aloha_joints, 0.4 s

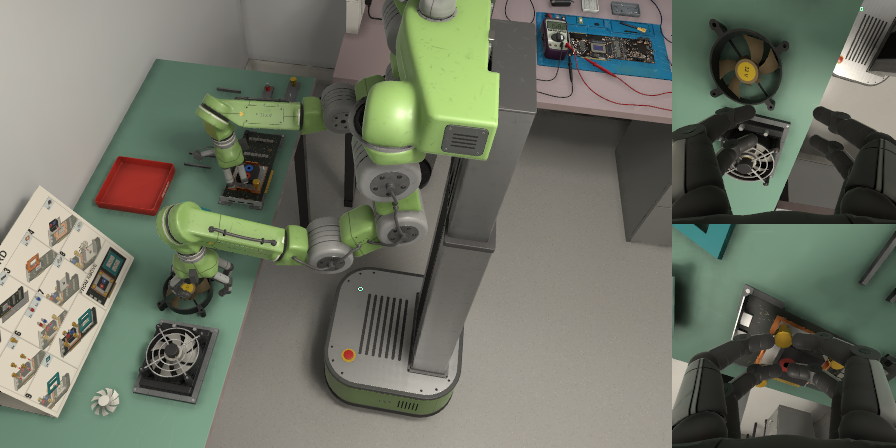R joints -15 -4 60 43 133 129 -149, 503 -87 41, -7 -3 -100, 46 -89 0, 16, tips 19 -16 131, 18 16 131, -18 10 131, -18 -10 131. L joints 15 -13 57 75 105 165 104, 458 298 114, 0 0 -100, -97 -24 0, 61, tips 18 38 141, 18 -38 140, -18 -39 140, -18 39 140. Torso joints 729. Base. Camera 43 892 1295, 11 -57 -82, -98 -18 0
[0.262, -0.231, 0.987, 1.309, 1.836, 2.875, 1.815, 0.48, 0.018, 0.038, 0.141, 0.018, -0.038, 0.140, -0.018, -0.039, 0.140, -0.018, 0.039, 0.140, -0.262, -0.078, 1.045, 0.756, 2.320, 2.251, -2.594, 0.13, 0.019, -0.016, 0.131, 0.018, 0.016, 0.131, -0.018, 0.010, 0.131, -0.018, -0.010, 0.131, 0.729, 0.000, 0.000, 0.000]

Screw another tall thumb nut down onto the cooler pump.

[0.262, -0.232, 0.988, 1.309, 1.836, 2.875, 1.815, 0.49, 0.018, 0.039, 0.140, 0.018, -0.038, 0.140, -0.018, -0.039, 0.140, -0.018, 0.039, 0.140, -0.263, -0.055, 0.968, 0.840, 2.326, 2.298, -2.123, 0.09, 0.019, -0.013, 0.129, 0.018, 0.012, 0.129, -0.018, 0.005, 0.129, -0.018, -0.005, 0.129, 0.729, 0.000, 0.000, 0.000]
